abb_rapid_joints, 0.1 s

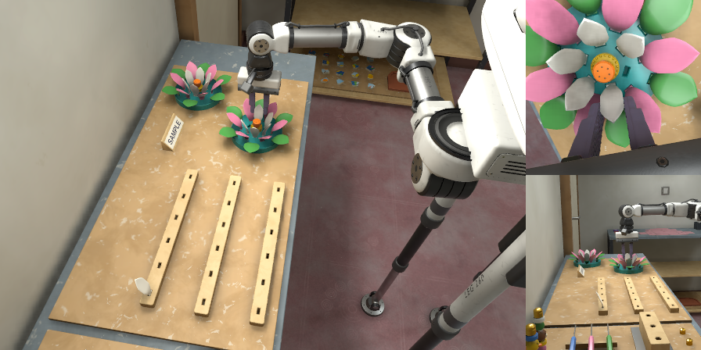R joints 85 98 -89 99 98 -91 104, 658 -301 875, -2 0 -100, 100 0 -2, 25. Torso joints 566. Base. Camera 534 580 1652, 7 -63 -77, -99 -16 4
MoveAbsJ [85.3,97.8,-89.1,98.8,98.4,-90.9,103.6], vmax, fine, tool0;
g_MoveTo 25.3;
Set_torso [566.1];
Set_base [0.0,0.0,0.0];

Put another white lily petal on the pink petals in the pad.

MoveAbsJ [85.4,97.4,-89.4,99.0,97.9,-90.5,103.8], vmax, fine, tool0;
g_MoveTo 21.5;
